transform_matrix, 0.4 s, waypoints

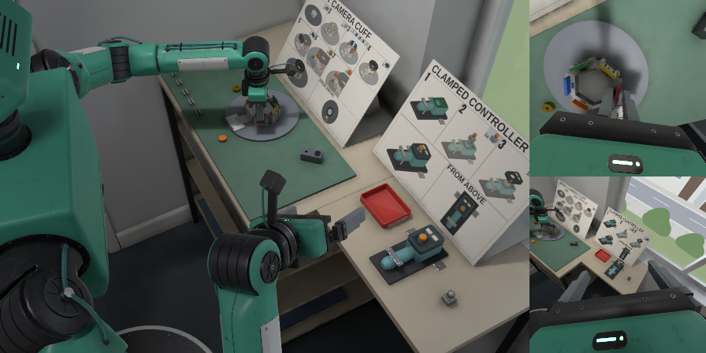R 498 -175 1315, 70 54 -47, 72 -56 42, 110. L 544 495 918, 1 0 -100, -30 -95 0, 18. Base. Camera 310 -667 2023, 13 64 -76, 97 -25 -4
right matrix: 0.040 0.715 0.697 0.498 0.632 -0.559 0.537 -0.175 0.774 0.419 -0.475 1.315; gripper: 0.110
left matrix: 0.953 -0.303 0.006 0.544 -0.303 -0.953 0.002 0.495 0.005 -0.004 -1.000 0.918; gripper: 0.018
base: 0.000 0.000 0.000

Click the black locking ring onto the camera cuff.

left matrix: 0.980 -0.195 0.044 0.542 -0.196 -0.980 0.038 0.535 0.036 -0.046 -0.998 0.948; gripper: 0.058
